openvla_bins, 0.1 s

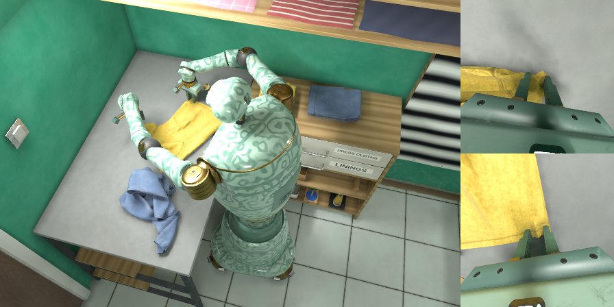R -198 -280 1949, 1 54 84, -84 -45 30, 24. L -447 -121 1852, 1 51 86, -31 -82 49, 27. Base. Camera 1501, -2 -54 -84

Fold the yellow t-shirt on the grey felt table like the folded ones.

128 128 128 128 128 128 52 128 128 128 128 128 128 58 128 128 128
